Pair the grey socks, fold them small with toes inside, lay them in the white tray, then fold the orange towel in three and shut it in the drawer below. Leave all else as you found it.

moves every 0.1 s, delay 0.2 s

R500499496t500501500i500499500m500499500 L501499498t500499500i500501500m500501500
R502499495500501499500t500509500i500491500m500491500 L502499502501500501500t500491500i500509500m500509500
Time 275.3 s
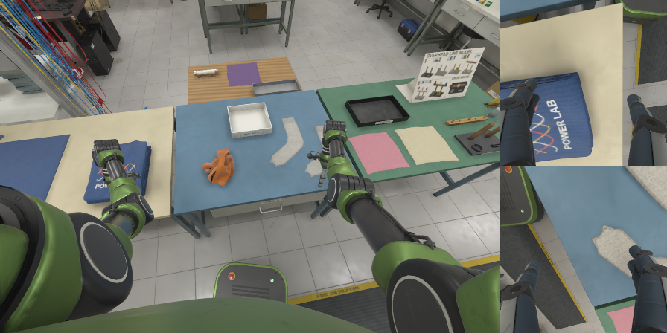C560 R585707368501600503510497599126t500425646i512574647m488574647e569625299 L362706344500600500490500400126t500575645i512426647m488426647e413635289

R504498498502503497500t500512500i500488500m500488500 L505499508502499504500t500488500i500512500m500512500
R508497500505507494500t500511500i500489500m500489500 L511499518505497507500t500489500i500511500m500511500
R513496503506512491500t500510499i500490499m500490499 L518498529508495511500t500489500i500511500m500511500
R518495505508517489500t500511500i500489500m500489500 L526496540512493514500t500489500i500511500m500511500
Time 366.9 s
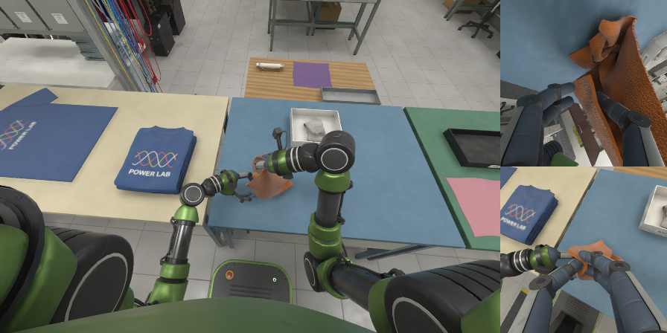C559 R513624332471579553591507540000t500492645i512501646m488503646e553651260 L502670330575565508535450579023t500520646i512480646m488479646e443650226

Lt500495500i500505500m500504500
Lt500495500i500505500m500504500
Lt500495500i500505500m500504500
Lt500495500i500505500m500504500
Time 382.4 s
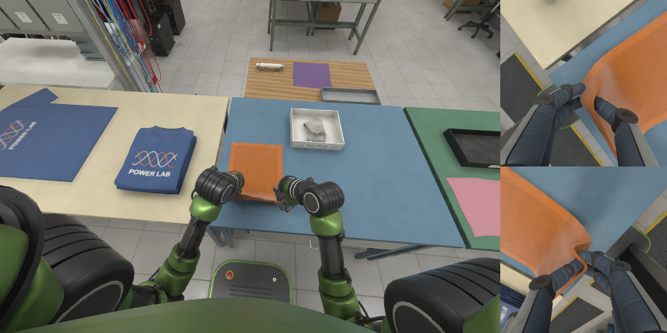C559 R528662314488599508556513418000t500492645i512502646m488503646e559652222 L479665321480598510571507570000t500507645i512494647m488495647e440652240

R501495526488499496500 L501494521487499493500
R502494532485499495500 L501493527484499491500
R502495535484500494500 L501493529483499490500
R502499537483500495500 L501497532482499491500
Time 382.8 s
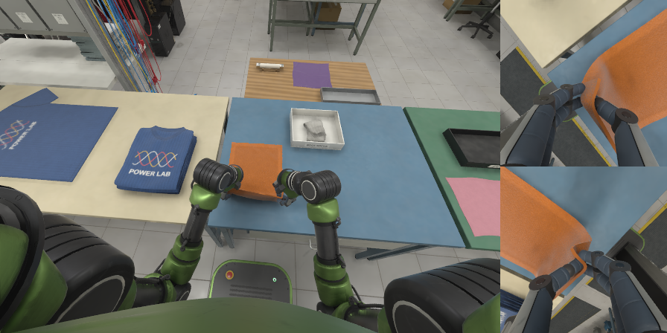C559 R528661321492600498557503418000t500493645i512502646m488503646e556653240 L480663327486599498571511570000t500507645i512494647m488495647e447653252

R503504539483500496500 L501503535482499493500
R503513542483499498500 L502512538482499496500
R504521544483500500500 L502521540483499499500
R504530541485500501500 L503528538485500501500
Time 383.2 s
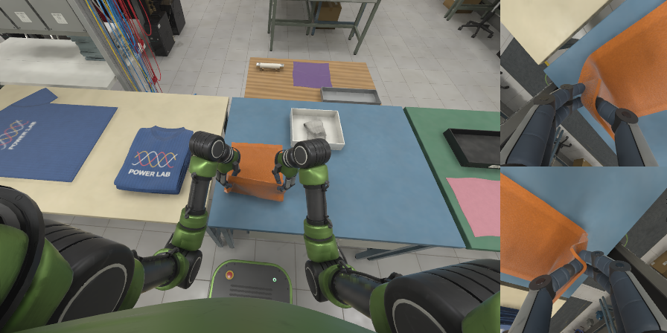C559 R529662333497597477557482420000t500493645i512502646m488503646e552650262 L481663337496597476571519567000t500507645i512494647m488495647e451651270

R504535537487500501500 L503533534488500501500
R503540530490500501500 L502535529490500501500
R502540524492500501500 L501537523492500500500
R502539518494500500500 L501535518494500500500
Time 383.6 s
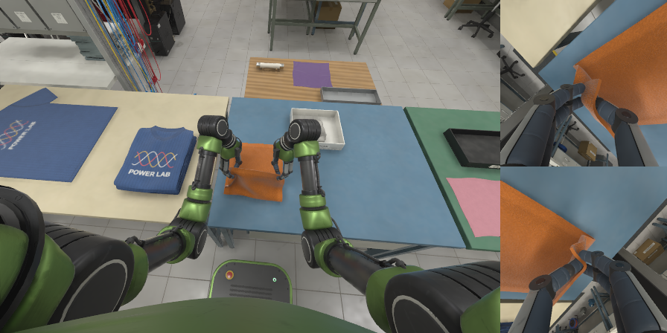C559 R531672347497591459557468425000t500493645i512502646m488503646e551645277 L482673350496591458571532563000t500507645i512494647m488495647e454646284

R502535515496500500500 L501533514496500500500
R501527510497500500500 L501526510497500501500
R501519506 L500518506
L500509502
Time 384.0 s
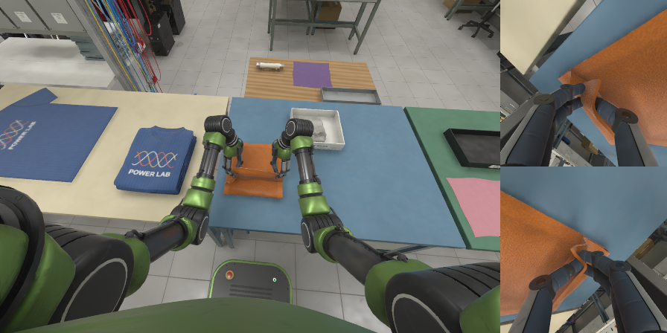C559 R531685353496587451558462428000t500493645i512502646m488503646e551641283 L482685356496587451571537560000t500507645i512494647m488495647e455643290

R501504500
R500501499
hold
hold
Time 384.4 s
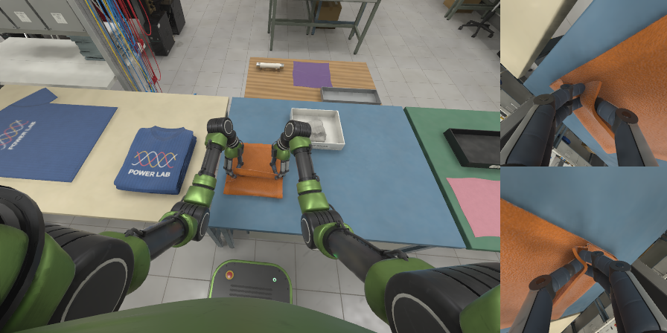C559 R531688355496587450558461428000t500493645i512502646m488503646e551641284 L482689357495586450571539559000t500507645i512494647m488495647e455643291

Rt500530481m500478487 Lt500470480m500523486
Rt500519488i500488492m500488492 L500499500t500480488i500516491m500513492
R500500500t500497497i500509499m500508499 L500499500500500499500t500503497i500495497m500494498
R501499501t500481500i500519500m500516500 L500499501t500519500i500481499m500480500
R502497502t500478501i500520500m500524501 L499497502t500522501i500478500m500478501
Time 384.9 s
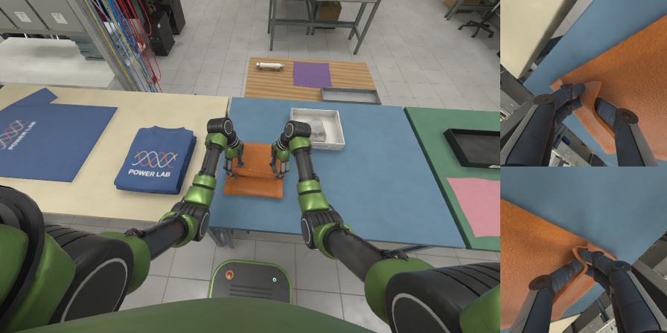C559 R531689355496587451558462428000t500492644i512503645m488504645e551641284 L482689358495587450571538559000t500508644i512493646m488494646e455643291

R503493504t500480502i500521501m500522502 L498493505501499499500t500519502i500481501m500481501
R505487508501501500500t500492501i500512501m500512501 L497487509502499500500t500508500i500492500m500492500
R506482513503501500500i500506501 L495482514504499500500t500502500i500498500m500498500
R506480522506502499500t500501500 L497480522506498501500t500499500
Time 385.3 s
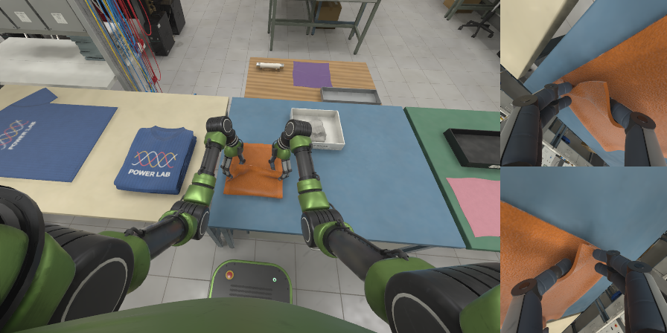C559 R532687356496587451557462428039t500470645i512526646m488527647e552640285 L482687360496587451571537560039t500529645i512473646m488473646e455642292

R504483530509504497500 L499483532510495502500
R501488542513507495500 L505489543513492503500
R497494550516509494500 L509494551517489504500
R495497555519510494500 L512497556519487504500
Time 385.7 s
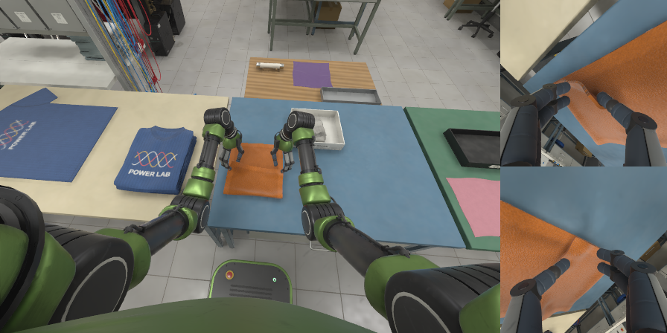C559 R534681367496591459553467422039t500471646i512528647m488528647e552637290 L482681370497591460567532567038t500528645i512473646m488473646e455639297

R493499556519510494500 L513499557520486504500
R493499555519510495500 L513500555519486503500
R494500552518510496500 L512500552519487502500
R495500541515508497500 L509499542515489501500
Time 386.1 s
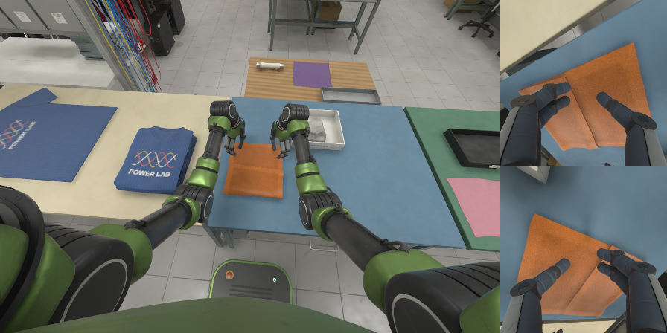C559 R532681387500598480541481411039t500471646i512528647m488528647e549632296 L486681390497598480553519582038t500528645i512473646m488473647e459635303

R496499530511506498500 L507499530512492500500
R498499516507504499500 L504499515
L502499506
hold
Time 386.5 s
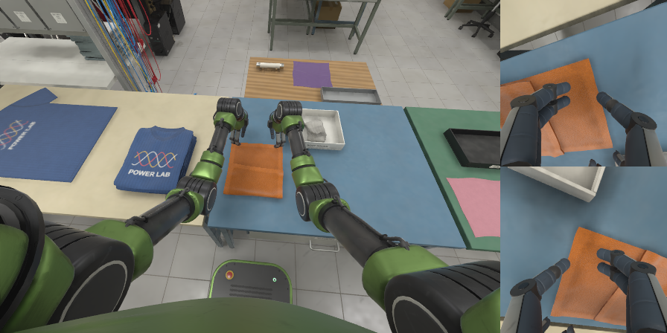C559 R531681399501600493533493406039t500471646i512528647m488528647e547629300 L489681403498600494544506590038t500528645i512473646m488473647e461632306

hold
hold
hold
R500502499 L500503498
R500506498 L500506498
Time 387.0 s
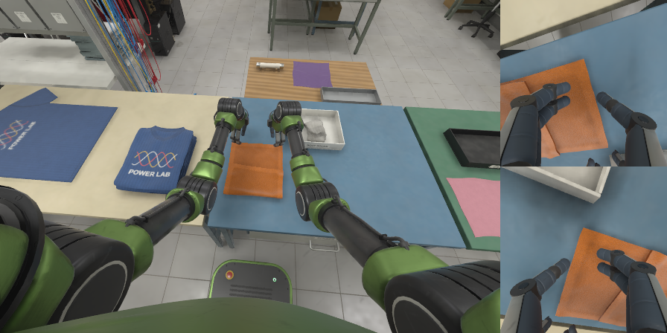C559 R531681400501600495532495405039t500471646i512528647m488528647e547629300 L489681403498600495544505590038t500528645i512473646m488473647e461632306

R499513498500499499500 L499513497
R499518498 L499517497
R499521498 L498521496500499501500
R499520499 L498521496
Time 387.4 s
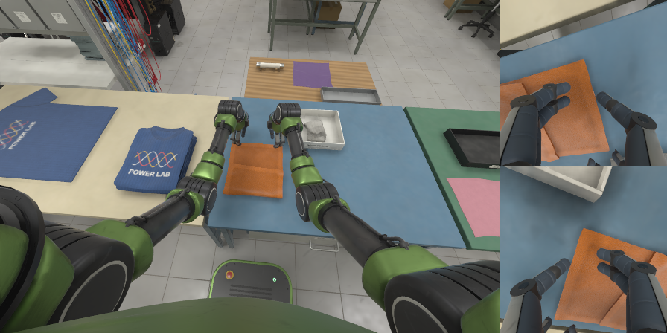C559 R531685400502600495533494406039t500471646i512528647m488528647e547629300 L489685403498600495544505590038t500528645i512473646m488473647e460632306

R499517498 L499518496
R499512498 L499513497
hold
hold
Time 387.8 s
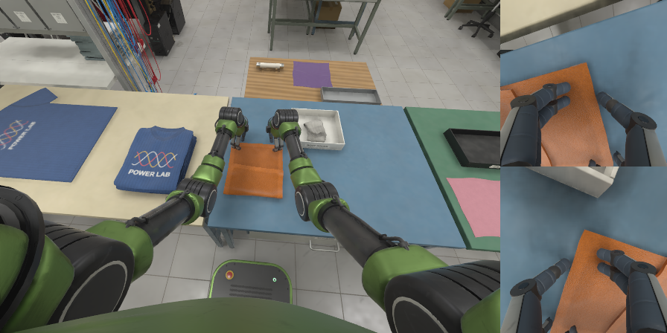C559 R530692399502600495533494406039t500471646i512528647m488528647e547629300 L488692402497600495543506590038t500528645i512473646m488473647e460633305

R500500499
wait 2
Rt500504500i500495500m500495500 Lt500496500i500504500m500504500
R500499498t500505500 L500501497t500495500m500505500
R501499496t500505500i500495500m500495500 L499501496i500504500
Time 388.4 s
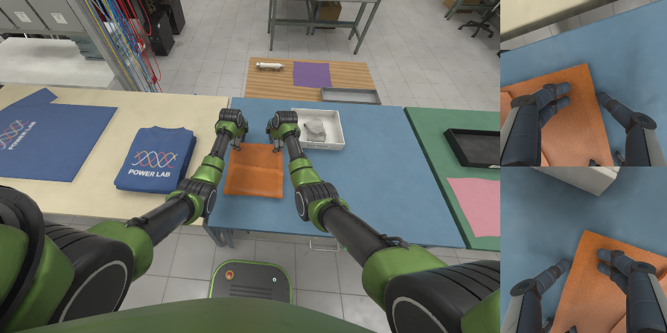C559 R530692399502600495533494406038t500472645i512527647m488527647e547629300 L488692402497600495543506590037t500527645i512473646m488473646e460633305

R501500495t500505500i500495500m500495500 L499502495t500495500i500504500m500505500
R502501495t500505500i500495500m500495500 L498502495t500496500i500504500m500505500
R502501495t500505500i500495500m500495500 L498502495t500496500i500504500m500505500
R502501495t500505500i500495500m500495500 L498501495t500496500i500504500m500505500
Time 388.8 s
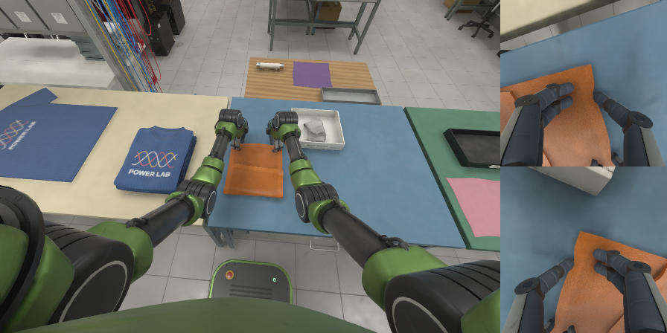C559 R531692398502600495533494406025t500478645i512521647m488521647e547630299 L488692401497600495543506590026t500522645i512479646m488479646e460634304

R501502495t500505500i500495500m500495500 L498502495t500496500m500504500
R501502495t500505500i500495500m500495500 L498502495t500496500i500503501m500504500
R502502495t500505500i500495500m500495500 L498502495t500496500i500503501m500504500
R502502495t500505500i500495500m500495500 L498502495t500496500i500503501m500504501
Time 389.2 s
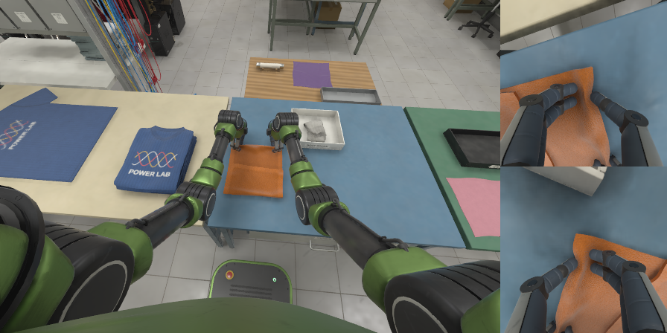C559 R531693397502600495533494406014t500484646i512515646m488515647e547631298 L487693400497600495543506590016t500517645i512484646m488484646e460635303

R502502495t500505500i500496500m500495500 L498502495t500496501i500503501m500503501
Rt500505500i500496500m500496500 L498502495t500496501i500503501m500503501
R501502497t500506499i500496500m500496500 Lt500495500i500503501m500504501
Rt500506499i500496500m500496500 Lt500494499i500504500m500504500
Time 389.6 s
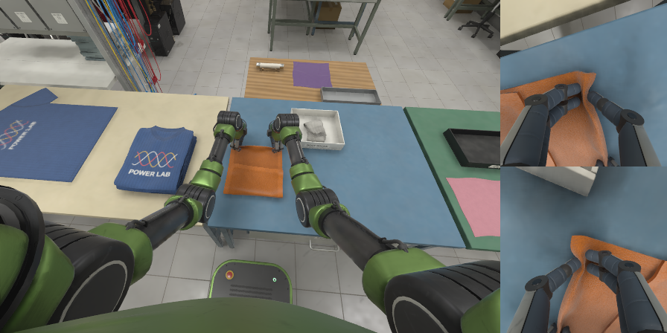C559 R532693396502600495533494406005t500488646i512510646m488510646e548632297 L486692399497600495543505590007t500513646i512489646m488489646e459636302

Rt500502499i500495500m500495500 Lt500493499i500504500m500505500
R501503498i500495500m500495500 Li500505500m500505500
Ri500499500m500494500 Lt500499499m500503500
Rm500494499 Li500506500m500500499
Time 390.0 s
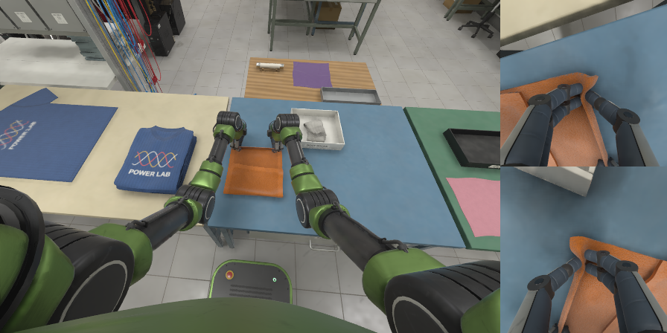C559 R532692396502600495533494406003t500488646i512508647m488508647e548633297 L486692399497600495543506590002t500510647i512491647m488492647e459636302

Rt500508497i500494498m500495498 Lt500490496i500505497m500506497
Rt500520490i500485493m500487493 Lt500478490i500513493m500515493
Rt500530482i500477488m500479487 Lt500469482i500520488m500523488
Rt500531480i500476487m500476486 Lt500469480i500523487m500525487
hold
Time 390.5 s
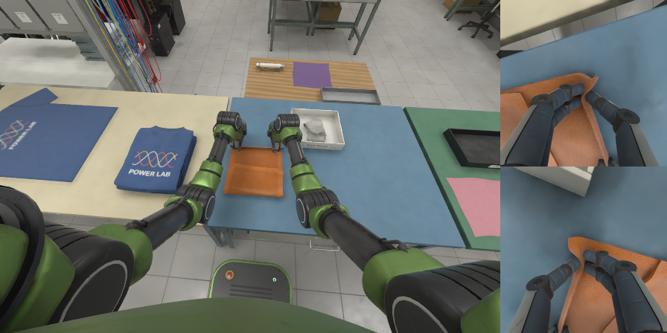C559 R532693396502600495533494406000t500490645i512507646m488506646e548633297 L486692399497600495543506590000t500508646i512493646m488493646e459636302

R500501499 L500501498501500500500
R500495497503499500500 L500495497503501500500
R499486494506499500500 L501487494506501499500
R498473489511498500500t500529482 L502474489511502498500
R496461483516498500500 L502462482516502497500
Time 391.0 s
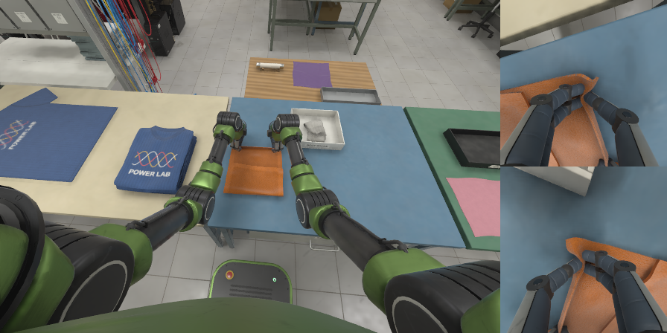C559 R531692395502600496533496406000t500491645i512506646m488506646e548634294 L486692398498600497544504590000t500508645i512494646m488494646e459638299

R495456473519497500500 L501457473519503497500
R495456463520497500500 L499457465520503498500
R495462454519497499500 L498464456519503499500i500522488
R496471447519497498500 L497472449519503499500
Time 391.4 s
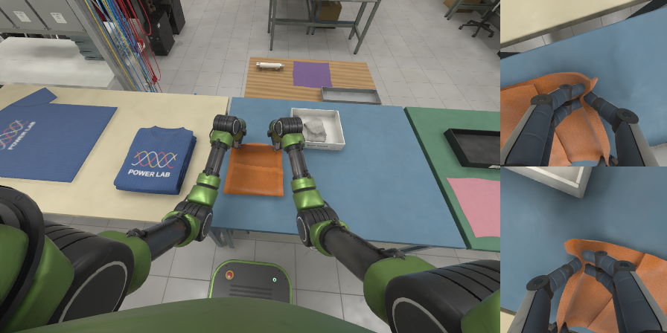C559 R530679389502599515536513408000t500491645i512506646m488506646e549644278 L487680392501599515546486588000t500508645i512494646m488494646e455646283

R495484441518497497500 L496485443518503500500
R495496438518497497500 L495495440518503500500
R495509438518497497500 L495508440518503500500
R496519442517497497500 L495518444518503500500
